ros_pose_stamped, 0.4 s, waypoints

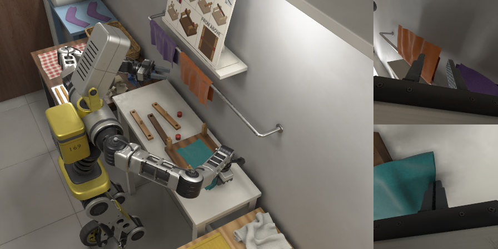R 454 -321 14, 0 11 -99, -1 -99 -11, 3. L 456 175 268, 70 -71 0, 71 70 0, 44. Base. Camera -246 -1232 1485, 36 61 -70, 87 -49 1
right_pose: {position: {x: 0.4540, y: -0.3214, z: 0.0135}, orientation: {x: -0.998, y: 0.006, z: -0.001, w: 0.056}}
right_gripper: {position: 0.0028}
left_pose: {position: {x: 0.4558, y: 0.1753, z: 0.2680}, orientation: {x: 0.271, y: 0.655, z: -0.272, w: 0.651}}
left_gripper: {position: 0.0438}
base: {forward: 0.0000, left: 0.0000, turn_left: 0.000}

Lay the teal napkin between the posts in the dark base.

right_pose: {position: {x: 0.4536, y: -0.3173, z: 0.0116}, orientation: {x: -0.998, y: 0.006, z: 0.001, w: 0.060}}
right_gripper: {position: 0.0000}
left_pose: {position: {x: 0.4560, y: 0.1751, z: 0.2679}, orientation: {x: 0.271, y: 0.655, z: -0.272, w: 0.651}}
